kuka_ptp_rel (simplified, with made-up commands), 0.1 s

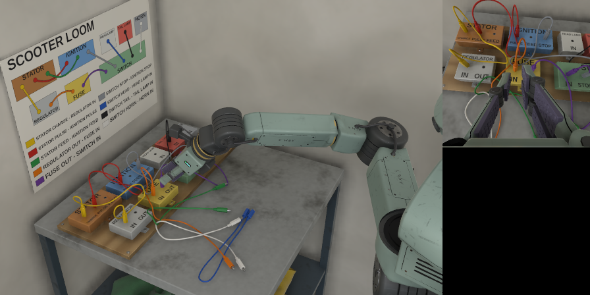R joints 62 97 -76 111 -105 67 39, 832 -6 117, 65 15 -74, 26 -97 3, 17. Torso joints 578. Base. Camera 67 708 892, 53 -64 -56, -77 -64 -1

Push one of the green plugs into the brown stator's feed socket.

PTP_REL {A1 0.20, A2 0.67, A3 0.51, A4 -1.18, A5 3.74, A6 2.50, A7 -3.32}
